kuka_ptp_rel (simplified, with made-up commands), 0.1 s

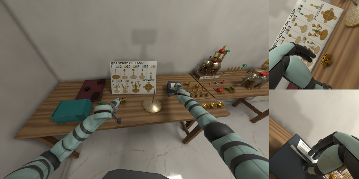R joints 55 25 -29 38 -16 -25 77, 762 -293 82, 57 -10 -82, 81 -14 58, 18, tips 13 23 104, 18 53 105, 3 54 105. L joints 23 31 -28 123 31 -94 59, 486 163 117, 29 11 -95, -94 21 -27, 67, tips 13 0 104, 18 -79 105, 4 -79 105. Torso joints 277. Base. Head 5 37. Camera 128 8 612, 74 8 -67, 9 -100 -1

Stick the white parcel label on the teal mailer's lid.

R: PTP_REL {A1 -0.29, A2 0.16, A3 0.00, A4 0.83, A5 0.54, A6 -0.55, A7 -0.25}
R: GRIP(10.2)
R: SET_thumb({thumb_x 0.0, thumb_y 1.1, thumb_z 0.0})
R: SET_index({index_x 0.0, index_y -1.5, index_z 0.0})
R: SET_middle({middle_x 0.0, middle_y -1.6, middle_z 0.0})
L: GRIP(66.4)
